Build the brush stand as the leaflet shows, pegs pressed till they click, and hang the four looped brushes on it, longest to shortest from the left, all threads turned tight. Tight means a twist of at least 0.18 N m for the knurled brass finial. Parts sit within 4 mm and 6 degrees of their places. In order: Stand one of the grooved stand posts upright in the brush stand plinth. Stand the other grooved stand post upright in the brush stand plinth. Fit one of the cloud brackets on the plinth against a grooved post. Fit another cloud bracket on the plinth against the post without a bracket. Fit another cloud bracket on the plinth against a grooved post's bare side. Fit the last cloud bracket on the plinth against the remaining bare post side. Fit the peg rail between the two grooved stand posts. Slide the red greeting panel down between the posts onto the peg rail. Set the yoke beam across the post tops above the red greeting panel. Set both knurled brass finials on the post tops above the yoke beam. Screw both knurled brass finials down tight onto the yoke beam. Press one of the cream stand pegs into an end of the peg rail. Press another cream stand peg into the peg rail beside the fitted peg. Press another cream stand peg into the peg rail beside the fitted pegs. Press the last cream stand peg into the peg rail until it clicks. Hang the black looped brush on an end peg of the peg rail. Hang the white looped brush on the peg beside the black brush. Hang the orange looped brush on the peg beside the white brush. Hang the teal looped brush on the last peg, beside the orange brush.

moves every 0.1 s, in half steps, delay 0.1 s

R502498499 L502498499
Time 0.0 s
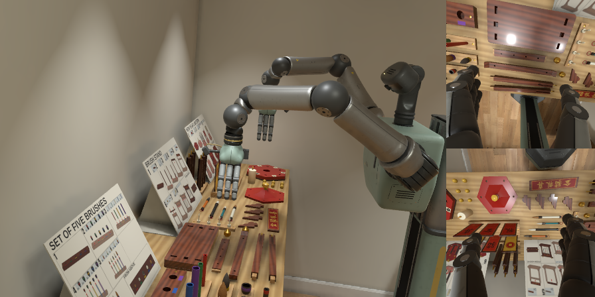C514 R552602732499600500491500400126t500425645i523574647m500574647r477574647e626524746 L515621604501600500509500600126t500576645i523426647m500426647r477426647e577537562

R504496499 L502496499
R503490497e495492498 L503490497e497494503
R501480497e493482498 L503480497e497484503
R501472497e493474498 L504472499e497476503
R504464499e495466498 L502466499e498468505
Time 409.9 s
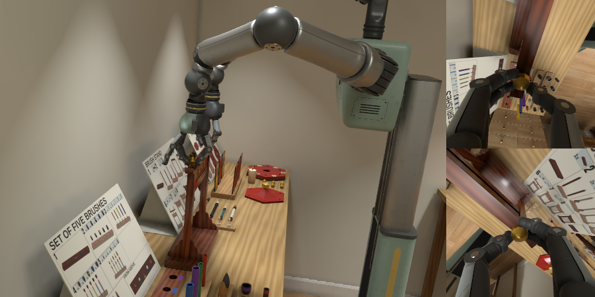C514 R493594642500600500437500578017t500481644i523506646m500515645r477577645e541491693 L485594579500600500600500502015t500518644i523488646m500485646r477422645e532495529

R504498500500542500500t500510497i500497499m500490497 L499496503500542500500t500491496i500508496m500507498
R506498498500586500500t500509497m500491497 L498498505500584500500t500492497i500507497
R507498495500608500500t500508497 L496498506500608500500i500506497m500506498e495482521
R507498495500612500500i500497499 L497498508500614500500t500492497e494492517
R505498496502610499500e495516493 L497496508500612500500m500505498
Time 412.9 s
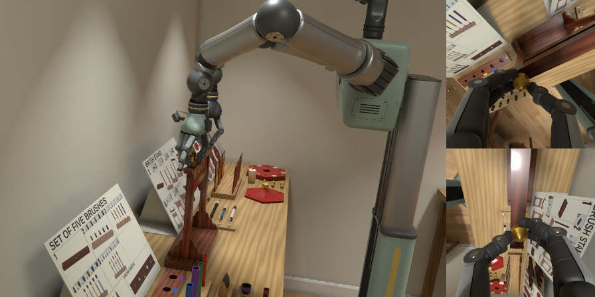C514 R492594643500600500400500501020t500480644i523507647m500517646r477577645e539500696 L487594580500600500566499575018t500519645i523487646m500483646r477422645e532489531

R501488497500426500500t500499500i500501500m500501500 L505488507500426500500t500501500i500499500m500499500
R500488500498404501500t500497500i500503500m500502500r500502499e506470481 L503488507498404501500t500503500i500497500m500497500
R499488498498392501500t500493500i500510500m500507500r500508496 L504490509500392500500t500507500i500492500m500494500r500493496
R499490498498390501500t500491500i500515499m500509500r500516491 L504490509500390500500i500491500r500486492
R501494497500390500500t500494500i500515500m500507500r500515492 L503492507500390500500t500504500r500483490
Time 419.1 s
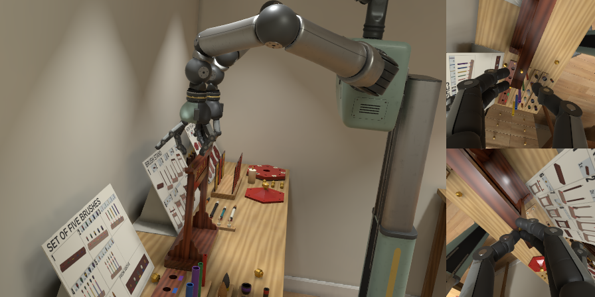C514 R493594642500600500428500569000t500491645i523501646m500505647r477591638e545481686 L485587580501600500599499511036t500528645i523474646m500474646r477397629e533493528

Rm500497499 L505524507t500499500i500501500m500501500r500499500
L503524503500498500500
L503522501r500498499
L503516501
L503508501
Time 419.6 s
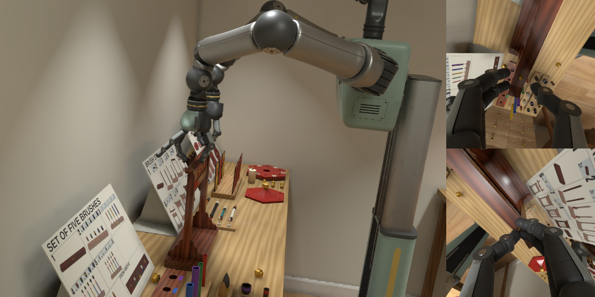C514 R493594642500600500428500569000t500491645i523501646m500506647r477591638e545481686 L486593581500600500599500513034t500526645i523475646m500475646r477397629e531496528

hold
hold
Lt500499500i500501500m500501500
Lt500495500i500505500m500505500
hold
Lt500495500
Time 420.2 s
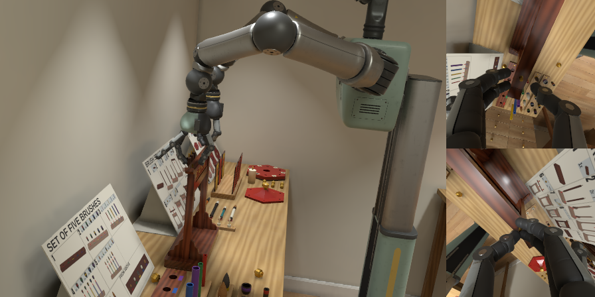C514 R493594642500600500428500569000t500491645i523501646m500506647r477591638e545481686 L486594581500600500599500513030t500524645i523477646m500477646r477397629e531497528

Lt500495500i500505500m500505500
Lt500495500
Lt500495500i500504500m500505500
Lt500495500i500505500m500505500
Lt500495500m500505500
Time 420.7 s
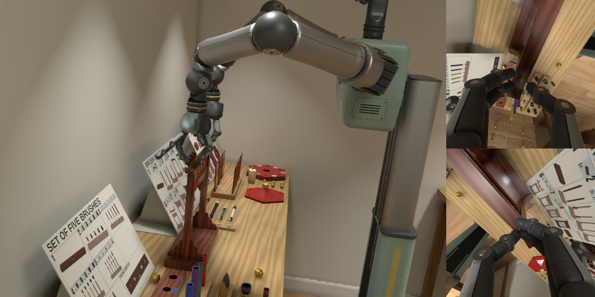C514 R493594642500600500428500569000t500491645i523501646m500506647r477591638e545481686 L486594581500600500599500513017t500518645i523483646m500484646r477397629e531497528

Lt500495500i500505500m500505500
Lt500495500i500505500m500505500
Lt500495500i500505500m500505500
Lt500495500i500505500m500505500
Lt500495500i500505500m500505500
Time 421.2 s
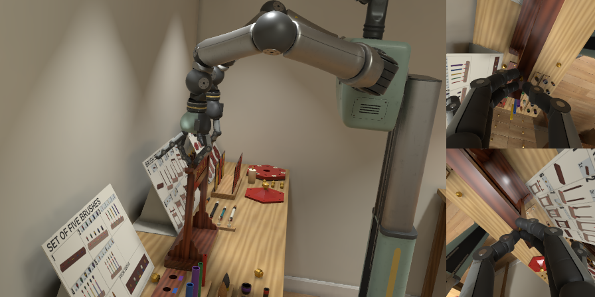C514 R493594642500600500428500569000t500491645i523501646m500506647r477591638e545481686 L485594581500600500599500513003t500511645i523490647m500491647r477397629e531497528

Lt500495500i500505500m500505500
Lt500499500i500501500m500501500
Lt500495498i500503499m500504498r500501501
Lt500496498m500504498r500504503
Lt500495498i500503499m500505498r500505504
Rt500503499m500496499 Lt500497499m500504499r500505504
Li500501500r500506505
Rm500496498 Lr500506504
